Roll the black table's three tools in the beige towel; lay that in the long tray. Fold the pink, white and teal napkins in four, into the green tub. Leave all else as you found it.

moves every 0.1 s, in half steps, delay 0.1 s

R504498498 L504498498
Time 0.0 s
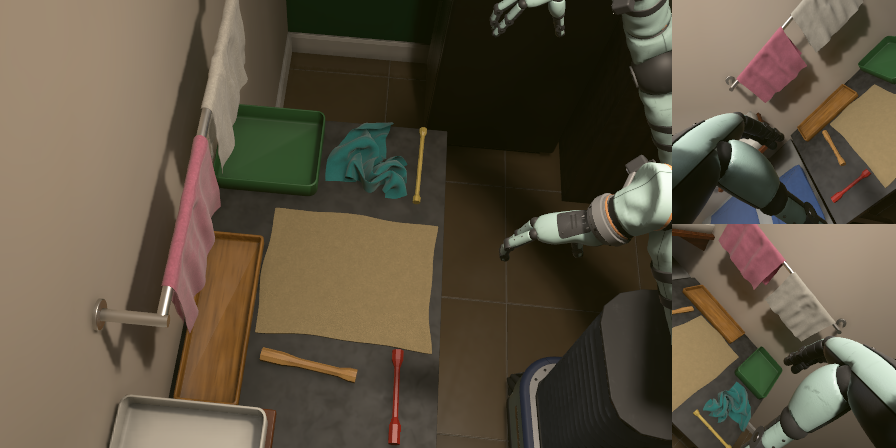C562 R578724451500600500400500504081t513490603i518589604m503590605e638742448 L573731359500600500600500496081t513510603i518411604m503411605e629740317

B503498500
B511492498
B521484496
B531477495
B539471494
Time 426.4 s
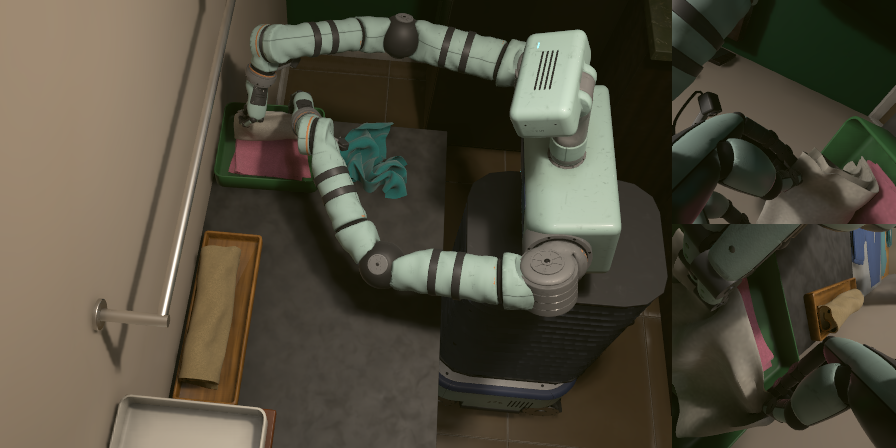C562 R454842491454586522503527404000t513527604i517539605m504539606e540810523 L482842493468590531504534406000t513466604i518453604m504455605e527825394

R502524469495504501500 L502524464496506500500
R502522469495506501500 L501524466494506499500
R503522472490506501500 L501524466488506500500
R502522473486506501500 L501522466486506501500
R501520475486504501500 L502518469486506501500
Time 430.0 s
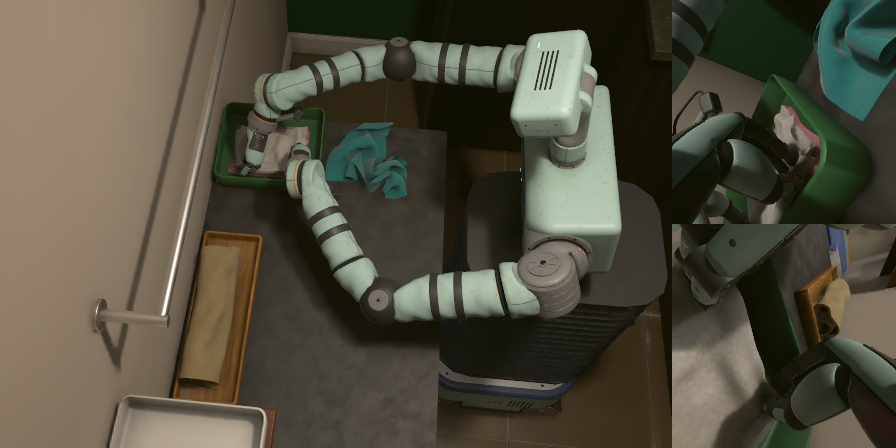C562 R453860472455589509492506401010t513526604i518549605m503549606e540822518 L481860471471594515492513401012t513472604i518447605m504447605e528831380

R504492498497498501500t500498500i499503500m500508500 L502492497t500503500i500498500
Rm500507500
R503496499500500500500 L503494499498500499500
hold
R504496498m500501501
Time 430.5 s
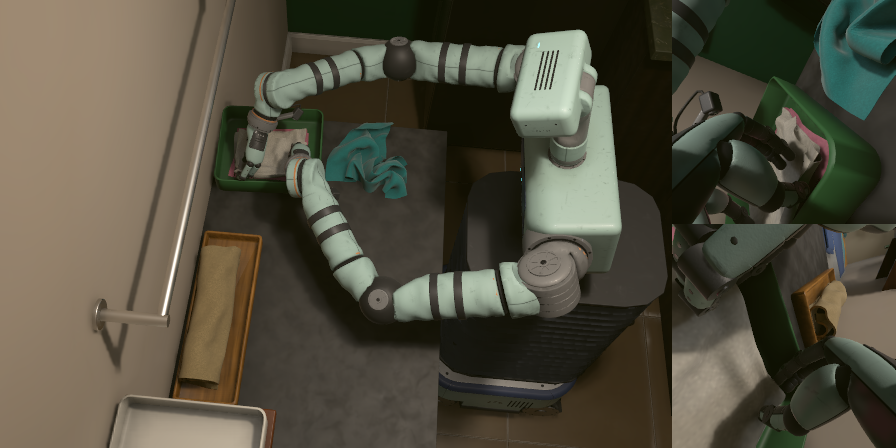C562 R453859472455589508493505400025t513521604i518557605m503561605e540822518 L481859470470594514492512401025t513479604i518442605m504442605e528830380

Rm500500501
Rm500499501
Rm500498500
R503494499m500498500 L504494498
R503484499m500498500 L504484498499500502500
R504472500497500501500m500498500 L503474499497500501500
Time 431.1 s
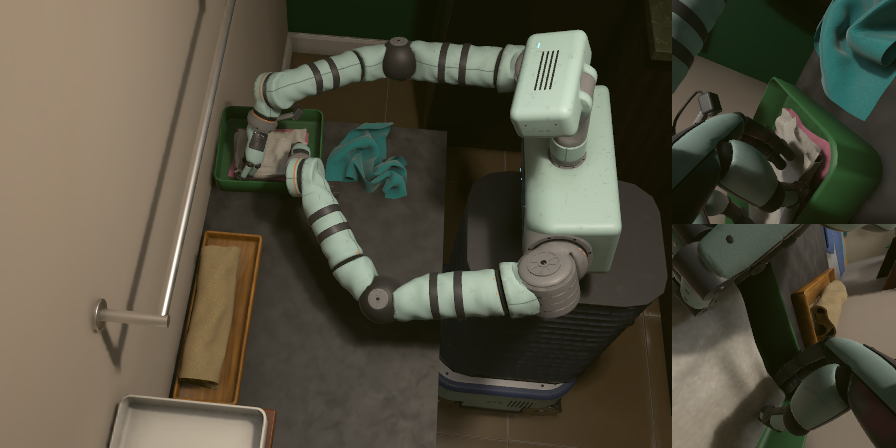C562 R453859471455589508493505400025t513521604i518557605m503560605e540822518 L481859470471595514492512401025t513479604i518442605m504442605e527830380

R505460499496500500500 L504462498496500500500
R507454495494500499500 L505456496494500499500
R510454492492500498500 L509454493495500497500
R513456489495500497500 L513456489495500497500
R518458485496500495500 L518458485495500497500
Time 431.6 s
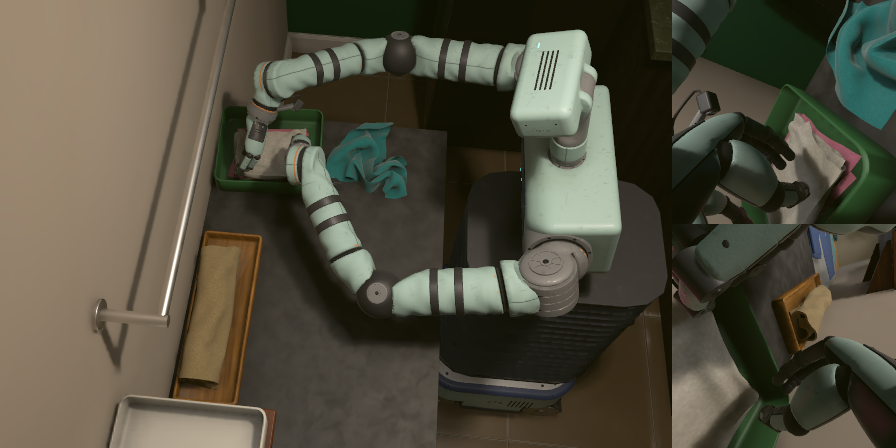C562 R454850470456590504493501400024t513521604i518557605m503558605e540818520 L482850470471595510492508401025t513479604i518442605m504442605e526823380

R524462484497500494500 L523462481496500495500
R527466481497500494500 L526466480497500494500
R530470481496500495500 L528470479497500494500
R528476479498500496500 L528476479499500495500
R525482482498500496500 L525482482498500496500
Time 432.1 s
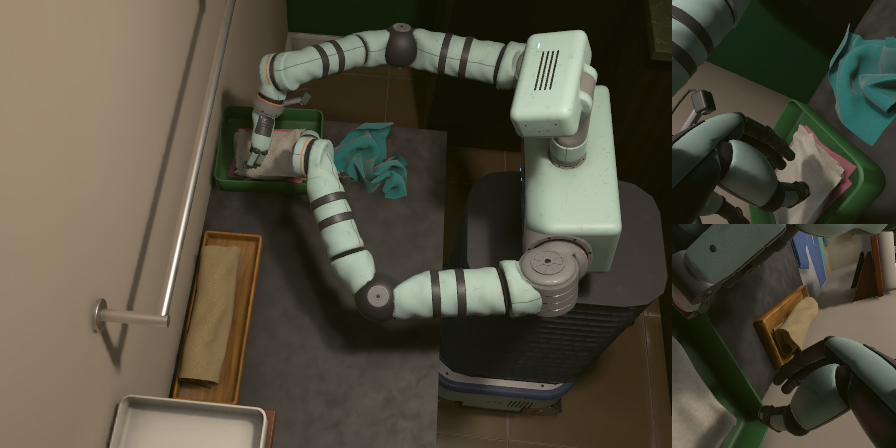C562 R460841466460592501492498400024t513521604i518557605m503558605e540815522 L488841465475597506493505400025t513479604i518442605m504442605e525817375

R520486486 L517488487498500496500
R515490490 L514492492
L507494495
L504496498
hold
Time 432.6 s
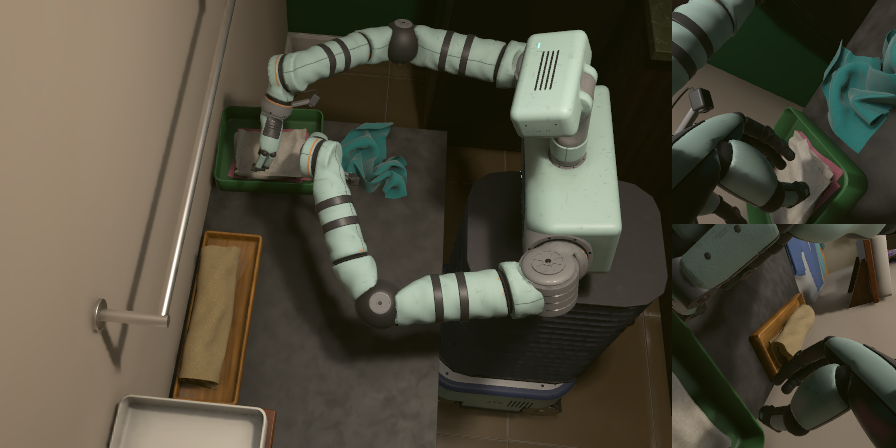C562 R464838463462592500492497400024t513521604i518557605m503558605e540814524 L492838462478597505493504400025t513479604i518442605m504442605e525815372

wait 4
L502498501
hold
hold
R507492509499508497500t500499500i500501500m500501500 L504496500t500502500i500499500m500499500
R509488519498516496500t500494500i500506500m500506500 L505498499t500505500i500495500m500495500
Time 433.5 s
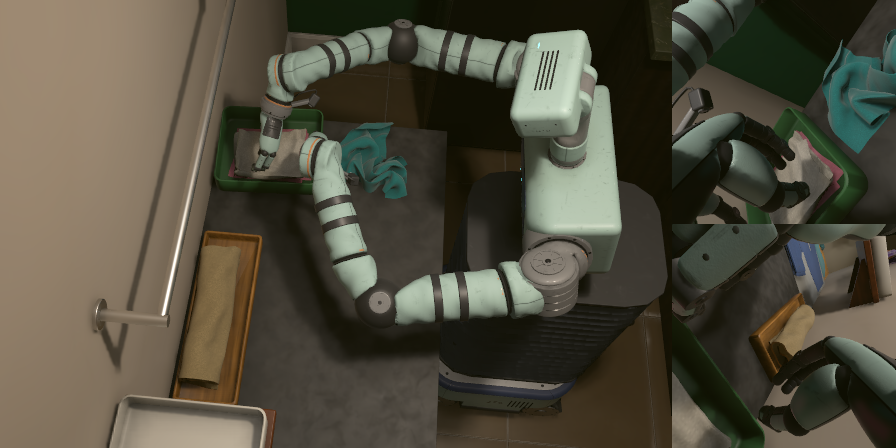C562 R464838463462592500492497400024t513521604i518557605m503558605e540814523 L492838462478597505493504400025t513479604i518442605m504442605e525815372

R514486531498522496500 L508500498499500502500
R517484538497528494500e515484537 L510500499m500497500
R516484540498532492500 L509500501i500499500
R517484538497532494500 L509502501499498502500
R517486538497532494500 L510504499
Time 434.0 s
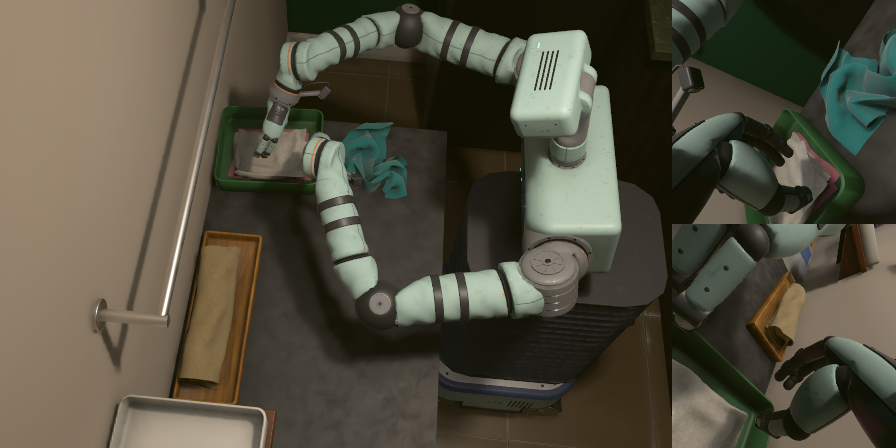C562 R467835471467594506470495405035t513516604i518563606m503563605e544810533 L493839462477597505493503400034t513484604i518437605m503438605e525816372

R518490536498532492500 L512502500
R519490534500532493500 L510502499
R519492534499532495500 L510502499497500501500
R520496533496530495500 L512504500
R520496533496530495500 L511504502499498502500
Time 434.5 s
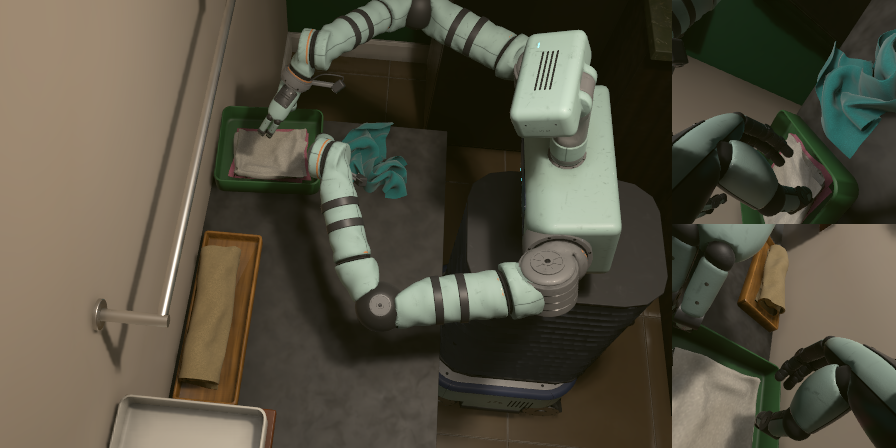C562 R472833482476596513442496419036t513515604i518563606m503564605e550806542 L495840462476597503494502400034t513484604i518437605m503438605e525816371

R521498531498532496500 L511502502
R524498530497532498500 L511502502499500502500
R524498530495532497500 L511504502499500502500
R524500530495532497500 L512506503
R522502529497532498500 L513506505499500502500
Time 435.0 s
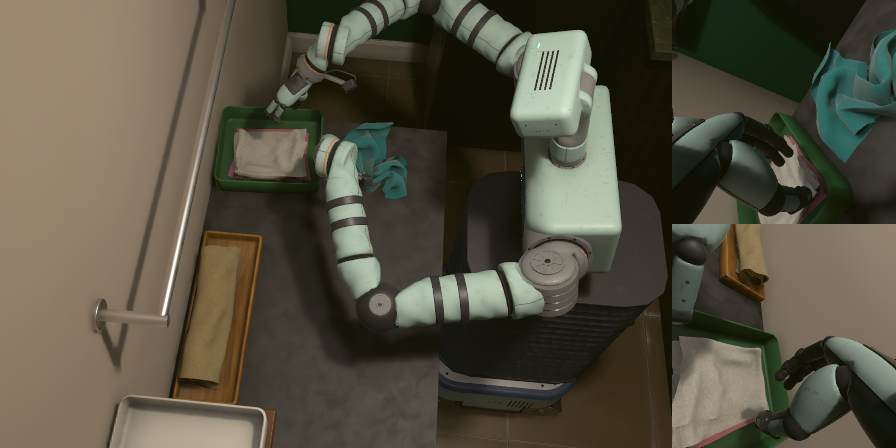C562 R478833491483597515420495440036t513515604i518563606m503564605e556803549 L497842463475597502494501400034t513484604i518437605m503438605e525817371

R523502528497532498500 L513504505
R526502527497532498500 L513504505499498502500
R526504527498532496500 L513506505
R526506527496532495500 L513506505
R527506525497530498500 L513506505
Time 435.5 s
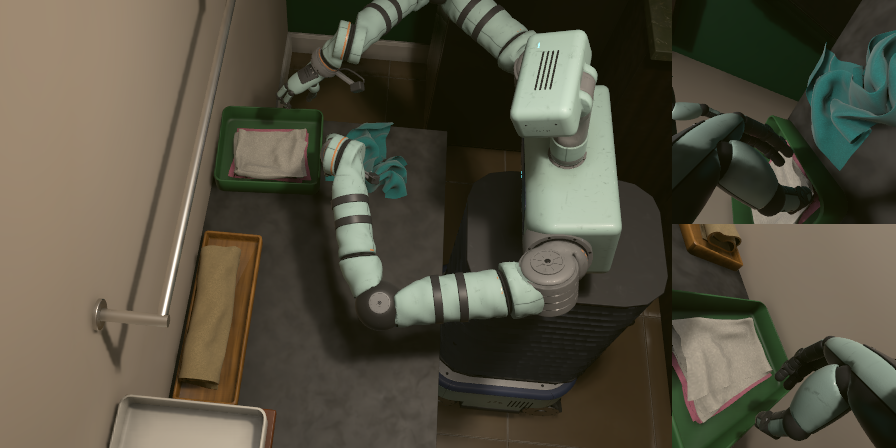C562 R484835500489598515405495468036t513515604i518563606m503564605e562800554 L500844465473596501495500400034t513484604i518437605m503438605e525818372

R526506520497528498500 L510506506499500502500
R522506518497524498500 L510504506
R518504513499518497500 L510502503
R514502508499514497500 L506500501
hold
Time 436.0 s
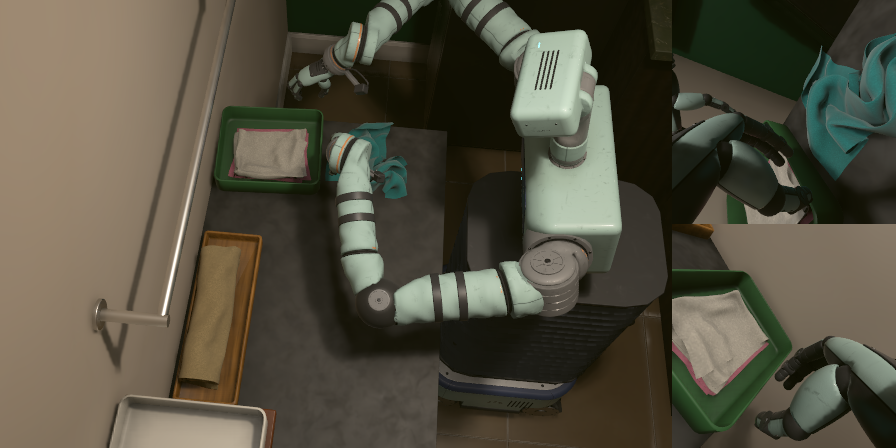C562 R490838506495599514400496492036t513515604i518563606m503564605e566799557 L503847467473596500496499400034t513484604i518437605m503438605e525818373

R503498499500502500500
hold
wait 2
L504498498
R502496497
hold
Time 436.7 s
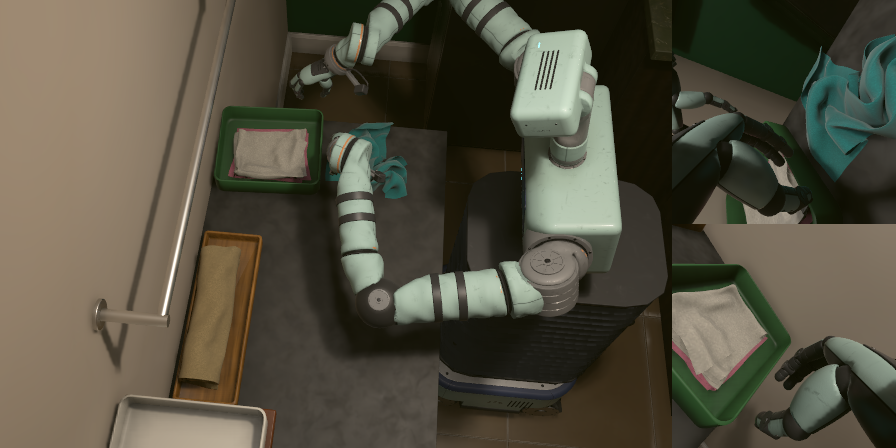C562 R491838506496599513400496496036t513515604i518563606m503564605e566798557 L503847467473596500495499400034t513484604i518437605m503438605e525819374

R502496497
hold
R502498497
hold
L501496498
L498496499 B498500500
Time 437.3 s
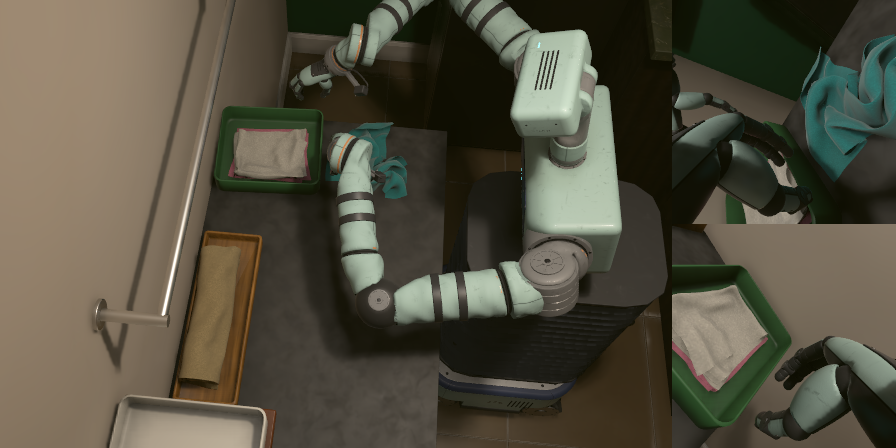C562 R491838506496599513400496496036t513515604i518563606m503564605e566798557 L503847467473596500495499400034t513484604i518437605m503438605e525819373

L496496500 B497500500
L494496499 B495500500
L489496498 B493500500
L487496499 B492500500
L484496500 B491500500
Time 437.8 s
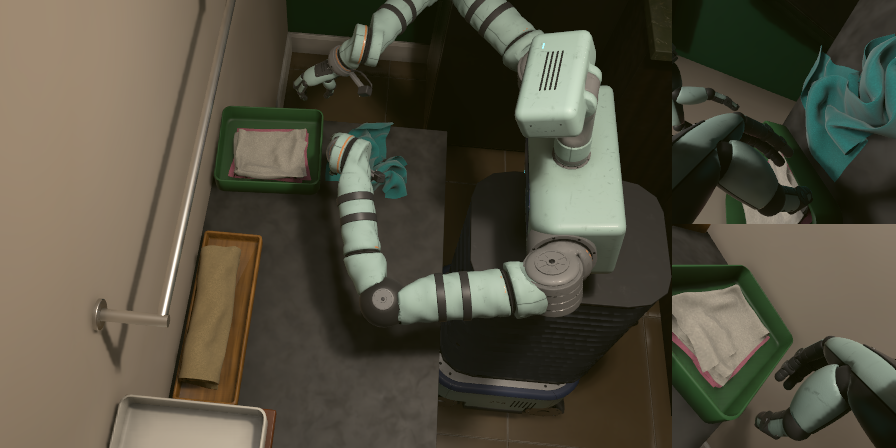C562 R493838506496599513400496496036t513515604i518563606m503564605e568798557 L503847467473596500495499400034t513484604i518437605m503438605e527819374

R501496498 L479498500 B489500500
L477498500 B488500500
L478496501 B487500500
L476496502 B486500500
L472496500 B485500501
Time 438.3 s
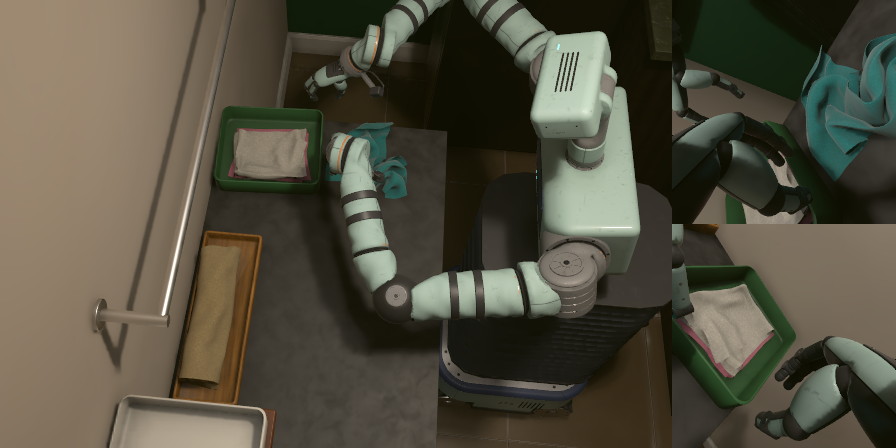C562 R500838505496599513400496496036t513515604i518563606m503564605e574798556 L503847467473596500495499400034t513484604i518437605m503438605e533819376

L472496500 B485500501
L471496502 B484500500
L469496501 B484500500
L469496501 B484500500
L469498501 B484500500
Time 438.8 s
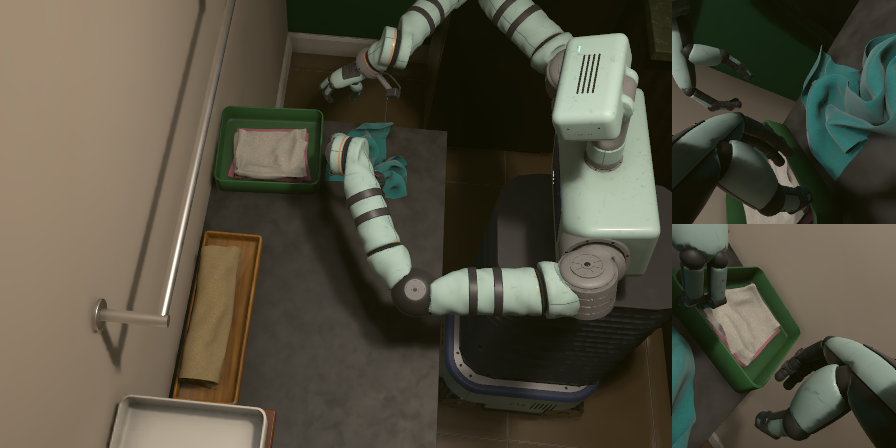C562 R508838504496599513400496495036t513515604i518563606m503564605e583798555 L503847467473596500495499400034t513484604i518437605m503438605e541818379

L471498502 B484500500
L472496500501498503500 B485500500
L472496500 B485500500
L474496501 B485500500
L478496501 B487500500
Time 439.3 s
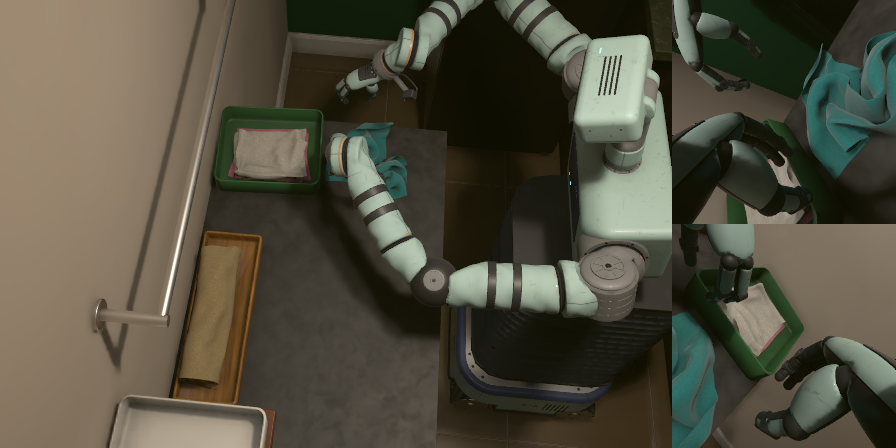C562 R517838503496599513400496495036t513515604i518563606m503564605e591798555 L502847467473596500496499400034t513484604i518437605m503438605e550817383

L479496500 B488500500
L479496500 B489500501
L482496499 B490500501
L485496498 B492500500
L489498498 B493500500
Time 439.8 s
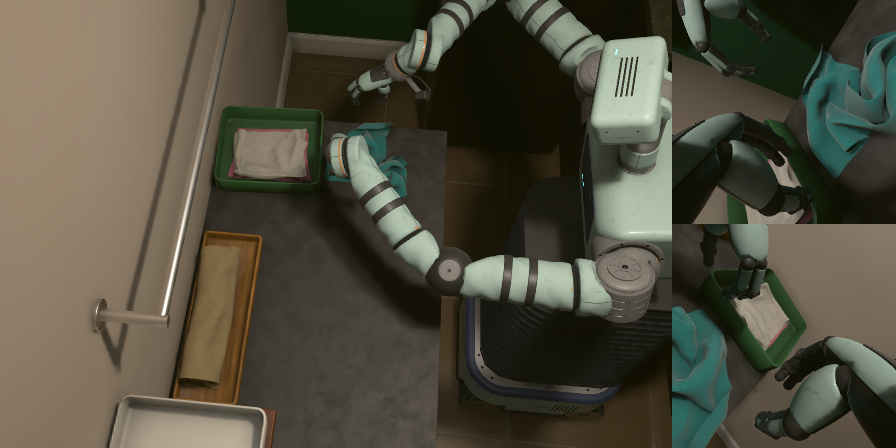C562 R523838502496599513400496495036t513515604i518563606m503564605e597798554 L502847466473596500496499400034t513484604i518437605m503438605e557816388

L491498499 B494500500
B496500500
L499496497
hold
hold
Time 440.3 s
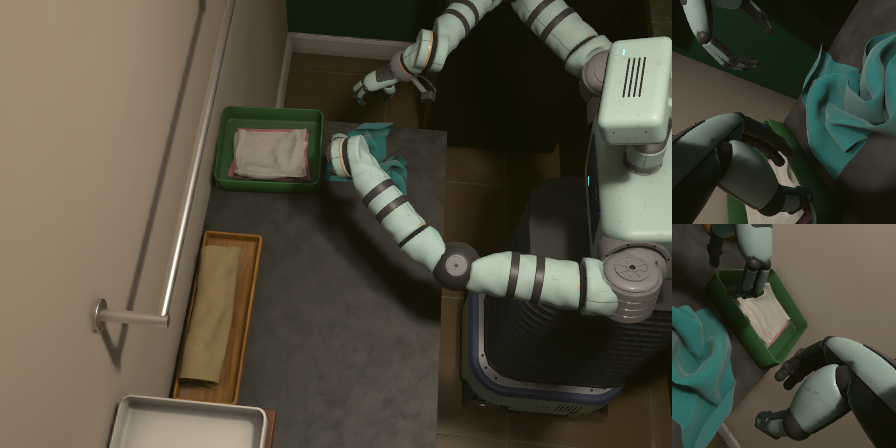C562 R525838502496599513400496495036t513515604i518563606m503564605e600798554 L503847466472596500496499400034t513484604i518437605m503438605e560815390

hold
hold
R505496499500508500500t500498500i500502500m500502500 L505498499
R507500500500516500500 L504500500
R509502501500524500500t500498500 L504502500
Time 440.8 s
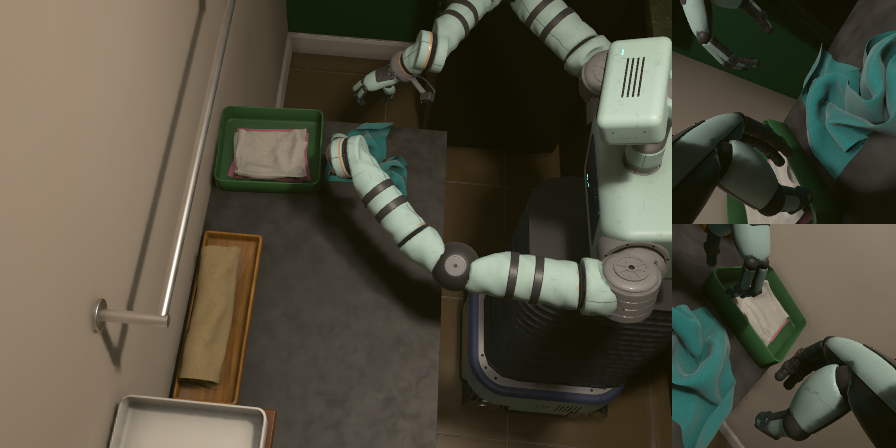C562 R525838502496599513400496499037t513515604i518564606m503565605e600798553 L503847467472596500496499400034t513484604i518437605m503438605e560815390

R508504502500530500500 L506504501
R508506502501532498500 L505504503
R511506502501534498500 L505504503
R511506502501534498500 L505506503
R511510502501532498500 L506508501
